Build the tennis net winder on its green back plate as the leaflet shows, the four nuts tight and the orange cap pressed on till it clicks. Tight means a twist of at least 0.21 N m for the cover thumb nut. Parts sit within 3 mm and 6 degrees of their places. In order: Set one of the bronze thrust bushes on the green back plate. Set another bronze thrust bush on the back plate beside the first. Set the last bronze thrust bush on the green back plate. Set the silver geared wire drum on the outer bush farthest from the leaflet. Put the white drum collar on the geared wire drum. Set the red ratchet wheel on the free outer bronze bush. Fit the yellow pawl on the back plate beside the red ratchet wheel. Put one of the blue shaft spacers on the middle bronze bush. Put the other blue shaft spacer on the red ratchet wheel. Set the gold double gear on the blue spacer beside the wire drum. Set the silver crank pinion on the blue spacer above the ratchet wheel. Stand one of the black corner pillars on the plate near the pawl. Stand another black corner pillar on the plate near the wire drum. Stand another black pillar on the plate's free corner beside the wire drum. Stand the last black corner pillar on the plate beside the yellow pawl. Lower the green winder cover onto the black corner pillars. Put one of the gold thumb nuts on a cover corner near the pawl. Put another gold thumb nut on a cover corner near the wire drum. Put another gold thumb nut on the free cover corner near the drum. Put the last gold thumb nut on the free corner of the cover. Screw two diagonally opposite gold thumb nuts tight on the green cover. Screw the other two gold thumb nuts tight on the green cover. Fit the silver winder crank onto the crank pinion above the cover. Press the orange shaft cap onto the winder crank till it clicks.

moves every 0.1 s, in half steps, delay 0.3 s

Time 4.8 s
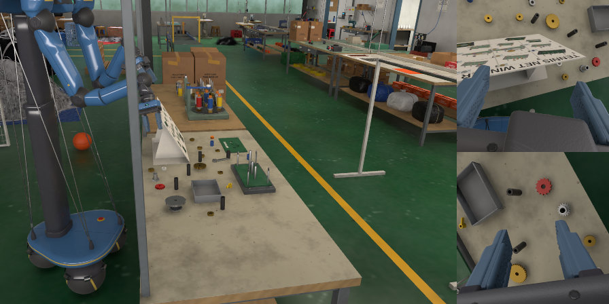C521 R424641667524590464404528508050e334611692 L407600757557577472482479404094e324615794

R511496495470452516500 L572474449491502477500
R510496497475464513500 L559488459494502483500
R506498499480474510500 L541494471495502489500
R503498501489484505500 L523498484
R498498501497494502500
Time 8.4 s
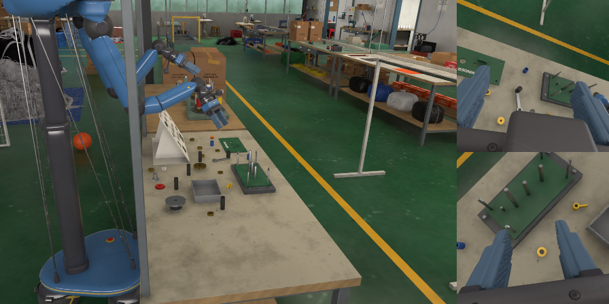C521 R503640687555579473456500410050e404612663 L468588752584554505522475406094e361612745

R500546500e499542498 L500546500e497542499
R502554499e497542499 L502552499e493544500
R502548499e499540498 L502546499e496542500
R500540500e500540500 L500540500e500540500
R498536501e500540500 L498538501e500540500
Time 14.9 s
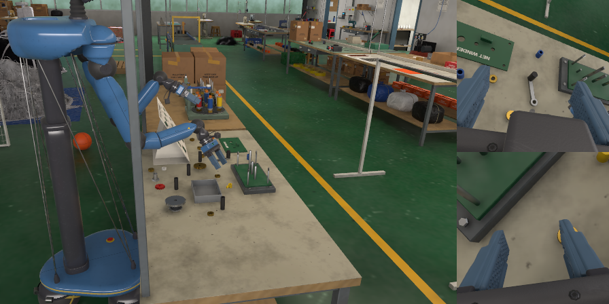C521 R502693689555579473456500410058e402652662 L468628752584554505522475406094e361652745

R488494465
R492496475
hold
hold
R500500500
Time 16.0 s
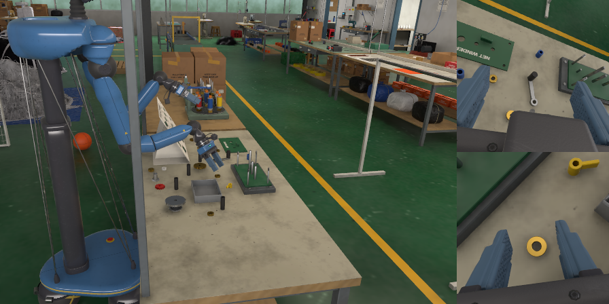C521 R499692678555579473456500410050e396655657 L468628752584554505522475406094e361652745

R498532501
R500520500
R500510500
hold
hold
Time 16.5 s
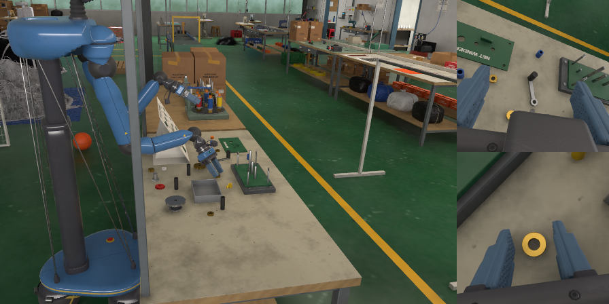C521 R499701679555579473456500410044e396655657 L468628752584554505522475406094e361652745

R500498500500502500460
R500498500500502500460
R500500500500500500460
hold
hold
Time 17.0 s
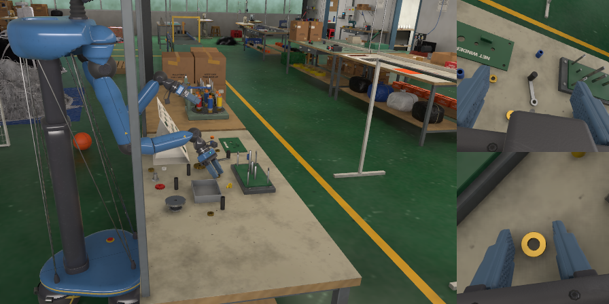C521 R499701679555579473456500410044e396655657 L468628752584554505522475406094e361652745

R500498500500500500470
hold
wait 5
R500482500
R505464497
R526452489500498500500
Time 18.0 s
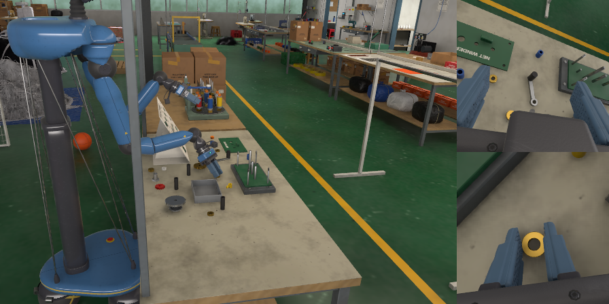C521 R499701679555579473456500410026e396655657 L468628752584554505522475406094e361652745

R549446480500496500500
R567444471500494500500
R578448467500494500500
R582452466500494500500
R584452465500492500500
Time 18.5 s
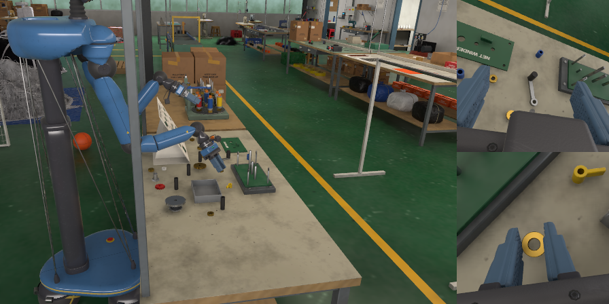C521 R504692676555579474457500410026e400654658 L467628752584554505522475406094e361652745

R583454463499492498500
R581456464499492498500
R575464469500494500500
R566476474500494500500
R549492480
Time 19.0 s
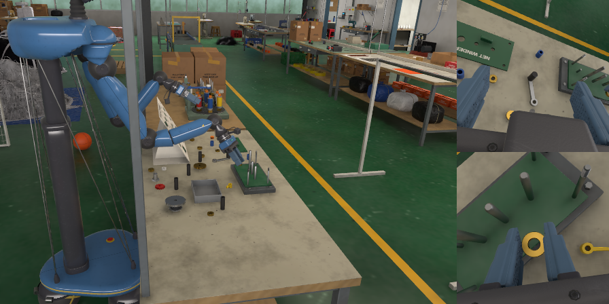C521 R527678666556579478464500407026e418647658 L468628752584554505522475406094e361652745

R528506488
R511506495
hold
hold
hold
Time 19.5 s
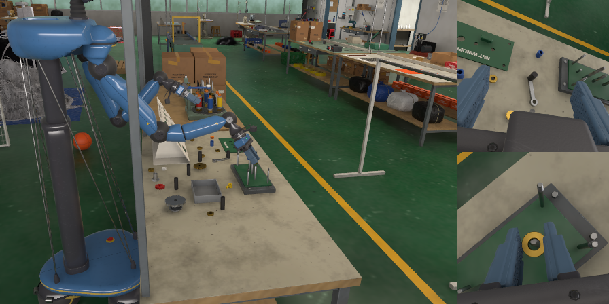C521 R543674660557580480468499405026e431639657 L468628752584554505522475406094e361652745

hold
hold
R503506501502498499500
R504510502502496499500
R503514501
R501514502
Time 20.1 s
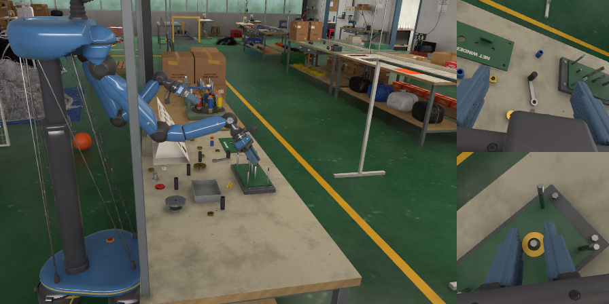C521 R543674660557579480468499405026e432639657 L468628752584554505522475406094e361652745

R500518500
R498526501
R500536500
R500548500
R500550500
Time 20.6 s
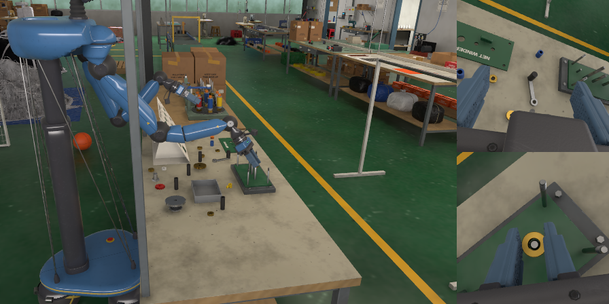C521 R544679660558579481469500405026e432639657 L468628752584554505522475406094e361652745

R498546501
R498534501
R498522501
hold
R500500500
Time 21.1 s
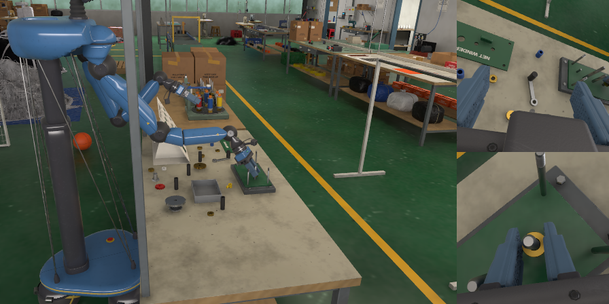C521 R544691660558579481469500405026e431639657 L468628752584554505522475406094e361652745

hold
hold
R499500498500500500514
R499500498500500500508
hold
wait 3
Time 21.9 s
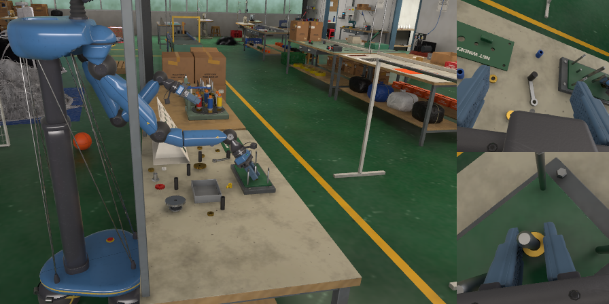C521 R544694660558579481469500405026e432639657 L468628752584554505522475406094e361652745

R500490500
R500472500
R500448500
R500428500
R498422485502502499516
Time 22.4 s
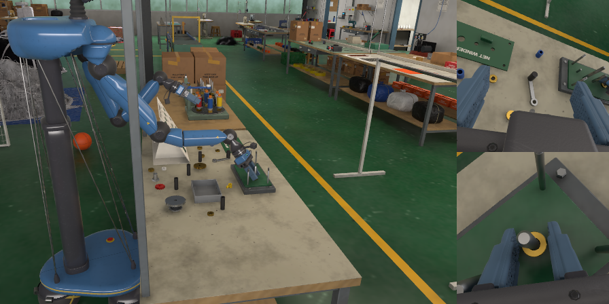C521 R544693660558579481469500405034e431639657 L468628752584554505522475406094e361652745

R494430459502504496500
R484450432501508495500
R476474411500512496500
R468490402499514498500
R461498402497516499500
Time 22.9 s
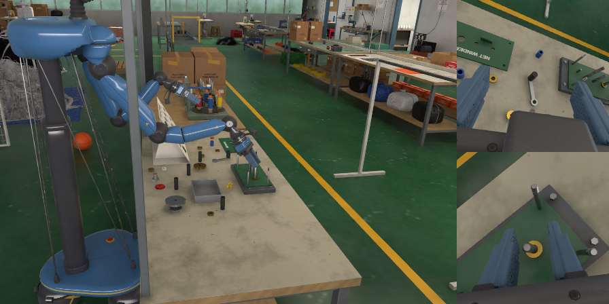C521 R543675656559578482468502405034e430640655 L468628752584554505522475406094e361652745

R456500405496518500500
R452502405496518500500
R448504407497518502500
R443508411497518502500
R438510414498518501500
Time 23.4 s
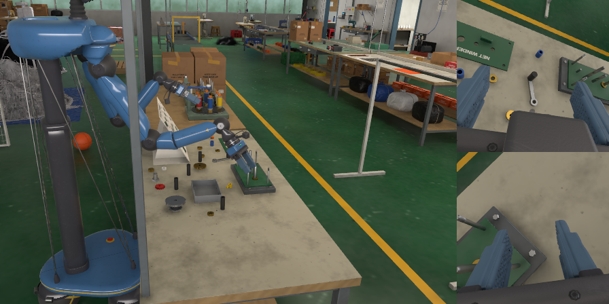C521 R534672630557577472455501411050e422645647 L468628752584554505522475406094e361652745

R434510418499520503500
R430510423499520503500
R426514428501520502500
R422518433501520502500
R420522438503520501500
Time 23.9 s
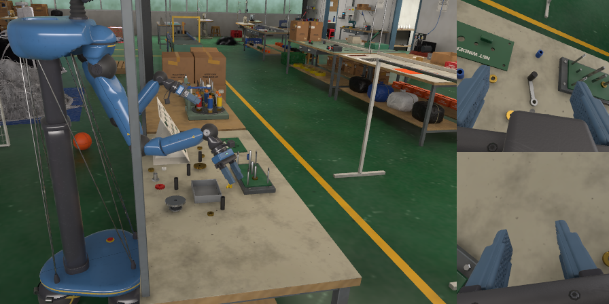C521 R517674606550577462441499420050e412650641 L468628752584554505522475406094e361652745

R434538453503516501500
R464558475503510501500
R486562492
R497548499
R500530500
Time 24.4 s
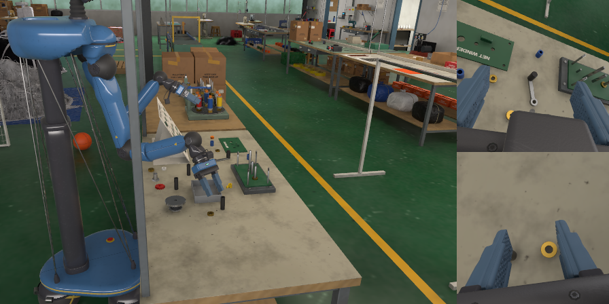C521 R496681589543579455427500431050e398655640 L468628752584554505522475406094e361652745

R500510500
hold
hold
hold
R500500500
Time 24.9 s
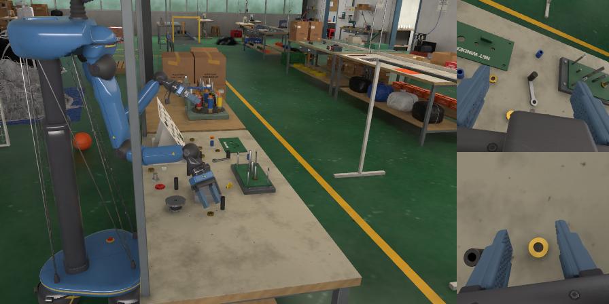C521 R495692588541579455426500433050e396655640 L468628752584554505522475406094e361652745

hold
R501498502
hold
R500498500
hold
R500502500500502500494
R498512501
R497522499
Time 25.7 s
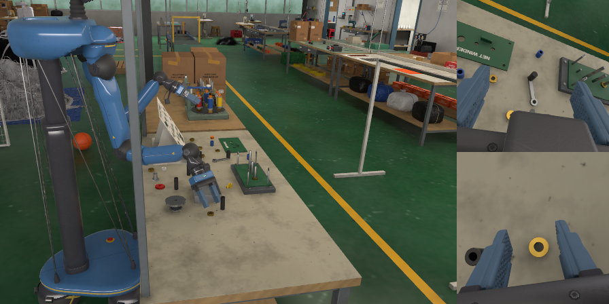C521 R495691588541579455426500433050e396655640 L468628752584554505522475406094e361652745

R496534500
R496538500498502501500
R497530499
R500520500
R500510500
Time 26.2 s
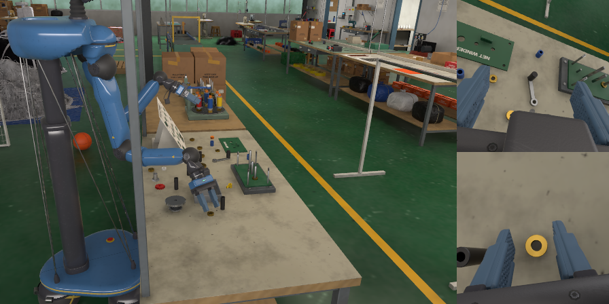C521 R494697588541579454425500433044e395655641 L468628752584554505522475406094e361652745

hold
hold
R498500501500500500460
R498500501500500500460
R500500500500500500460
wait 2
R500500500500500500471
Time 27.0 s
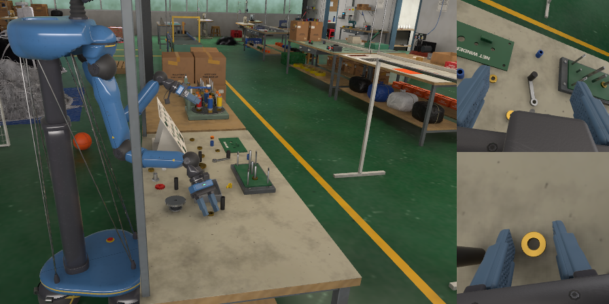C521 R494701588540579454425500434044e395655641 L468628752584554505522475406094e361652745

hold
hold
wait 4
R500482500
R500460500
R502436503500498500500
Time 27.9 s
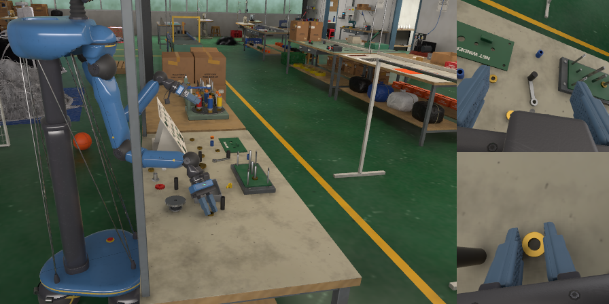C521 R494701588540579454425499434026e395655641 L468628752584554505522475406094e361652745

R505422509
R511414522501494502500
R520412537501490502500
R532426556502486503500
R539444572502482503500
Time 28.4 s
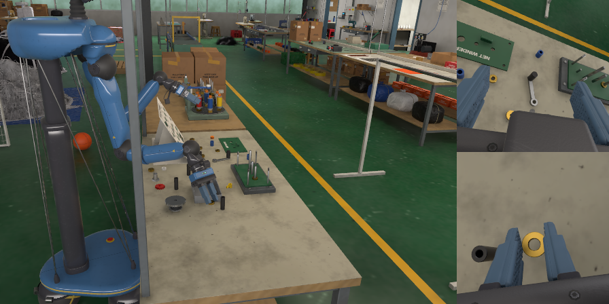C521 R495686589541579454426500433026e396655641 L468628752584554505522475406094e361652745

R545468585502478503500
R549486592504476502500
R550496594504476502500
R549498592503474501500
R550498594502474499500
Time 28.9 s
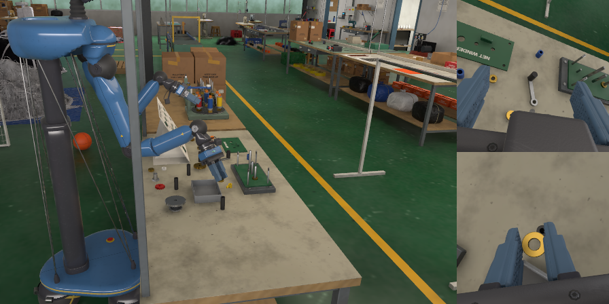C521 R505671608545581463438499421026e404653642 L468628752584554505522475406094e361652745

R547500593502476499500
R547498593502476499500
R550498594502474499500
R550498594501474497500
R549498592501476497500
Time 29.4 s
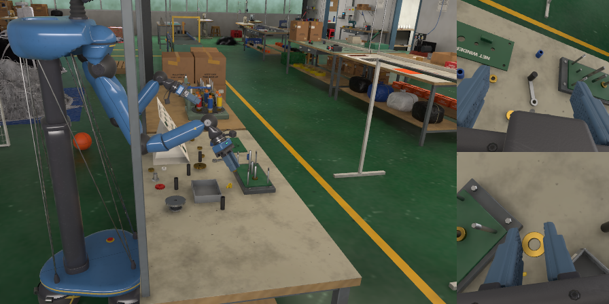C521 R519671634552582476458500409026e412650647 L468628752584554505522475406094e361652745

R547500593501476497500
R547500593500474496500
R541504583500478496500
R535508570500482496500
R525512548500486496500
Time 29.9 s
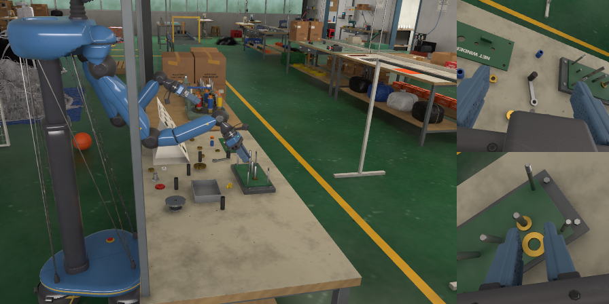C521 R533671660558581489481500402026e422645653 L468628752584554505522475406094e361652745

R515514528501492497500
R506510510
hold
hold
hold
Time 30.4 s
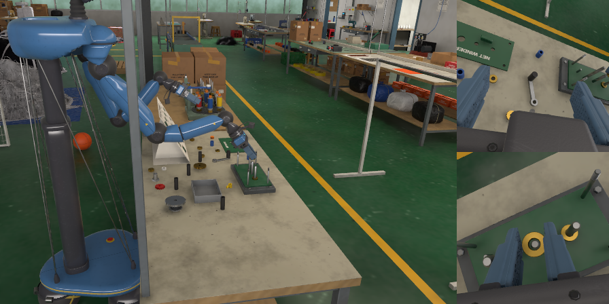C521 R541674674561579496494500400026e428641658 L468628752584554505522475406094e361652745

R500500500
R500504500
R500512500497498499500
R500518500
R500516500
R500518500
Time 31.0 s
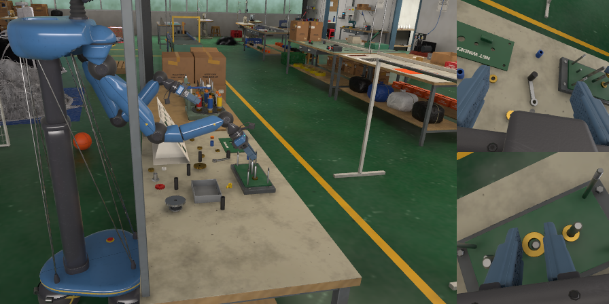C521 R541675674561579496494500400026e428641659 L468628752584554505522475406094e361652745

R499526498
R499534498
R500544500
R500548500
R498544501
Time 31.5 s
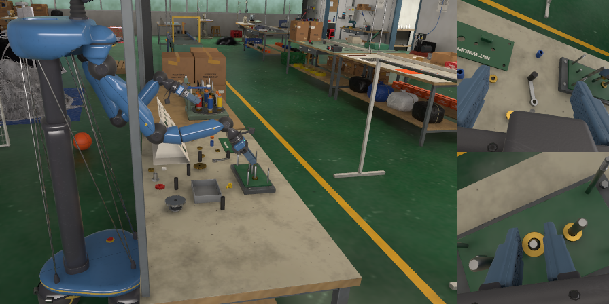C521 R541681674561579496495499400026e428641658 L468628752584554505522475406094e361652745

R497534499
R499522498
R500512500
hold
hold
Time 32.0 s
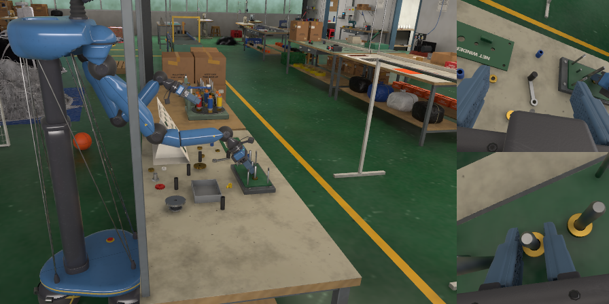C521 R541693674562579496495499400026e427642658 L468628752584554505522475406094e361652745

R500500500500500500514
R500500500500500500508
hold
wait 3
R500496500
R500480500
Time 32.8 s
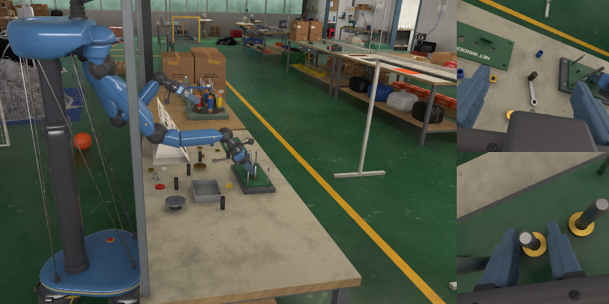C521 R541694674561579496495499400034e428641658 L468628752584554505522475406094e361652745

R498458501
R497436499
R500418500500502500500
R499404503505506501500
R495400510511512503500
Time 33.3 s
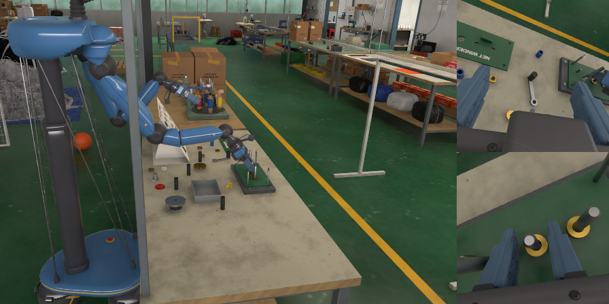C521 R541688674561579496495499400034e427642658 L468628752584554505522475406094e361652745

R488410523525526503500
R483426538540542504516
R479452546546552507500
R477474547550554509500
R477490547550554509500
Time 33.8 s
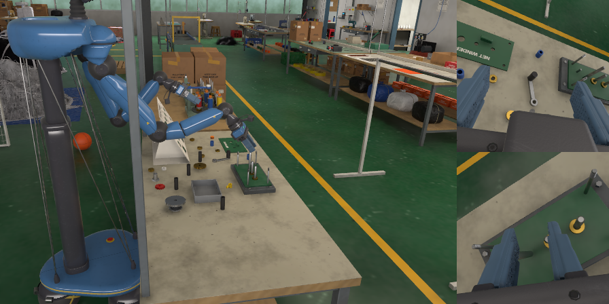C521 R539663678560580498480513403034e430640660 L468628752584554505522475406094e361652745

R478500544548556510500
R476508545548556510500
R477512547548556513500
R477516547547558516500
R477516547546558514500
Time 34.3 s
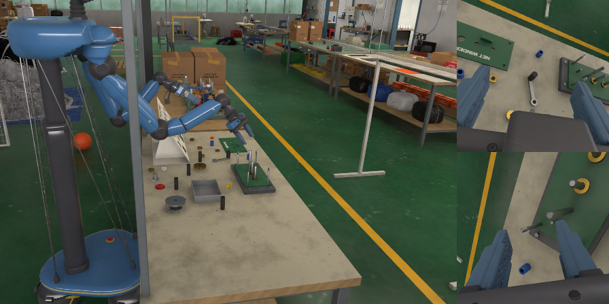C521 R533658691555583507434548442050e430638664 L468628752584554505522475406094e361652745

R476516545544558515500
R476516545544558518500
R476516545543558521500
R476516545543558521500
R476516545543558521500
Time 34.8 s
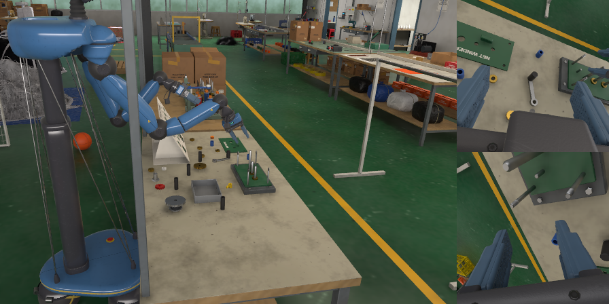C521 R527662704550586515413549509050e428639667 L468628752584554505522475406094e361652745

R476516545541558522500
R476514545540558523500
R476514545539558525500
R476516545540558527500
R477514547537558527500
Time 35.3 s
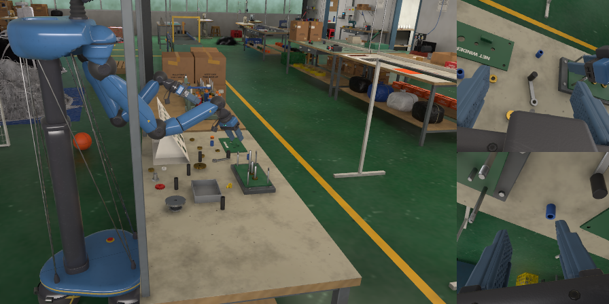C521 R520667717544587524430516569050e426640669 L468628752584554505522475406094e361652745

R478516544537560529500
R478514544537558529500
R476514545535558530500
R476516545534558533500
R474514546534558533500
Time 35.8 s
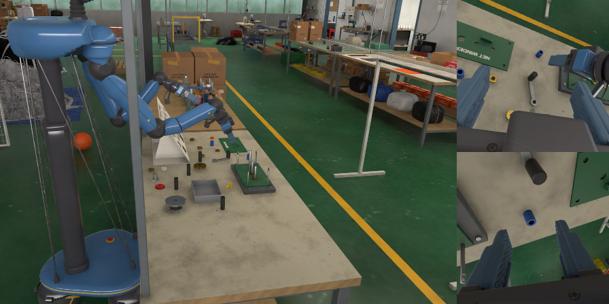C521 R514672729537587533480473594050e424640672 L468628752584554505522475406094e361652745

R476514545532558534500
R476516545531558535500
R477514547532558537500
R476514545530556538500
R476514545528556539500
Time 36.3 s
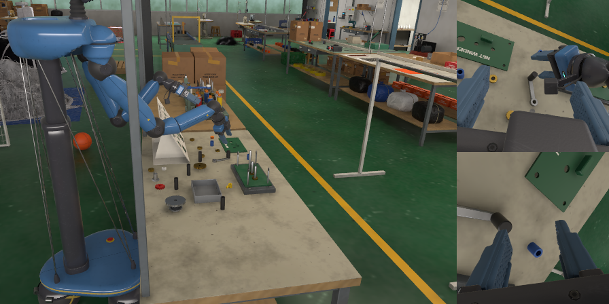C521 R508676742531585542543448574050e423640675 L468628752584554505522475406094e361652745

R478516544528558542500
R478518544528556542500
R476522545525554541500
R475524543526554543500
R477528540522550540500
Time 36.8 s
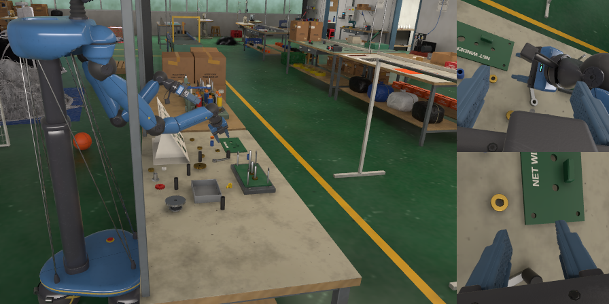C521 R501681755525583550589460523050e422639679 L468628752584554505522475406094e361652745

R481532535519542535500
R487530524513530525500
R491528512507518515500
R496516505
hold
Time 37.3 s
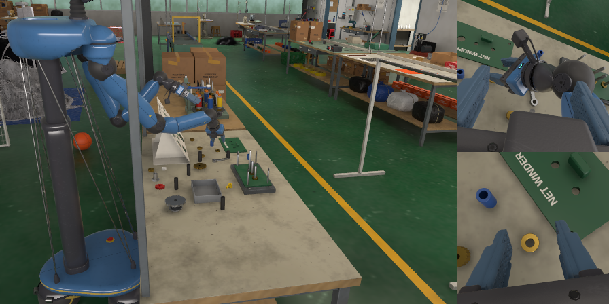C521 R496689766519580557596495474050e422637682 L468628752584554505522475406094e361652745

hold
R500500500500500500500
hold
R500504500500500500494
R500516500
R500528500502500499500
R500536500
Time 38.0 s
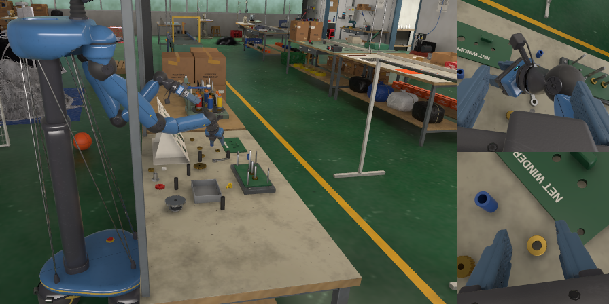C521 R495692767519579558595500469050e422637683 L468628752584554505522475406094e361652745

R500534500
R500524500
R499514498
hold
hold
